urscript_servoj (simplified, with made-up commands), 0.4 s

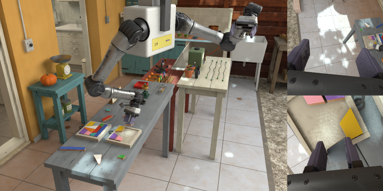R joints -31 27 -62 104 -25 -97 -15, -44 -185 942, -3 -50 -87, -100 5 0, 37. L joints 62 31 -31 103 -80 88 -27, 517 105 1542, 1 -82 -57, -100 0 -1, 94. Torso joints 689. Base. Camera 946 -1262 1801, -57 71 -42, 78 62 -1
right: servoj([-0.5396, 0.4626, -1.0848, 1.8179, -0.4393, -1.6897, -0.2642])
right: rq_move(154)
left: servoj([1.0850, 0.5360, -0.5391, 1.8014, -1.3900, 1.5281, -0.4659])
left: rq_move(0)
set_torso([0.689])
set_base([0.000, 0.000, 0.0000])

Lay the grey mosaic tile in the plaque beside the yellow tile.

right: servoj([-0.4930, 0.5652, -1.2179, 1.8246, -0.5406, -1.6293, -0.4362])
right: rq_move(181)
set_base([0.000, 0.000, -0.0002])
